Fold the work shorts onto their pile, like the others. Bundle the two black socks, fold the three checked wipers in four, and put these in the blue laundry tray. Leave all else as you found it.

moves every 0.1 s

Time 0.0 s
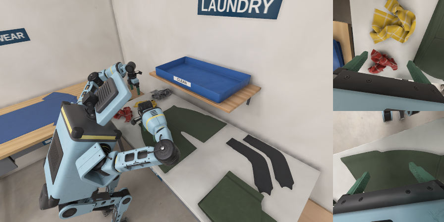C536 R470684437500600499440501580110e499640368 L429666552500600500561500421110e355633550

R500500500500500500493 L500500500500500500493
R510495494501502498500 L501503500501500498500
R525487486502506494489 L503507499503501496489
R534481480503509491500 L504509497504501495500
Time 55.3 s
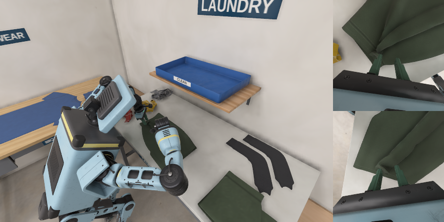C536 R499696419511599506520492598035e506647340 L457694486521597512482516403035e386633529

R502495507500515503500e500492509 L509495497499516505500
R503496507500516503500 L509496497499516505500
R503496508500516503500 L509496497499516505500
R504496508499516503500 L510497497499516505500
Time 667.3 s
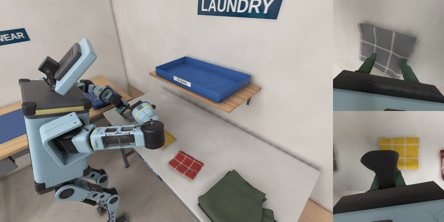C536 R468685457520595526580500440027e486617373 L414706527529591530437542435066e331645547

L501502501
L501502501
hold
L500502500
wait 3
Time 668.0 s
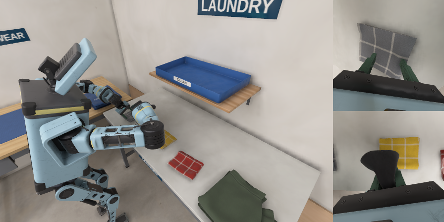C536 R468685457520595526580500440027e486617373 L414707527529591530437542435066e331645547

L497502498
L494502496
L492503493
L491504492
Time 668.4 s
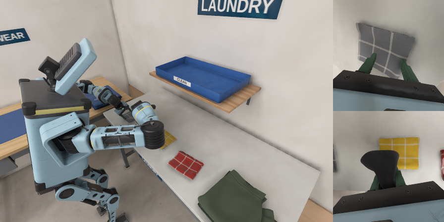C536 R468685457520595526580500440027e486617373 L412707525530591530437542435065e330646547

L489505490
L488506490
L492506493
hold
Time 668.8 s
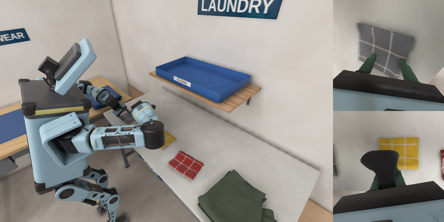C536 R468685457520595526580500440027e486617373 L408707522530591530437543435065e328646547

hold
hold
L499498500
L500492501
L504491505
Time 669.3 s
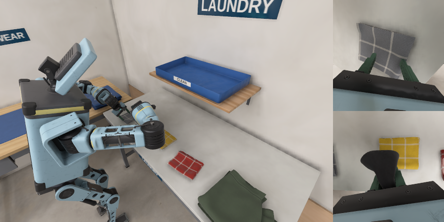C536 R468685457520595526580500440027e486618373 L408706522529591530437542435066e328646547

L507494507500501500500
L510497508
L510500510
L507506507
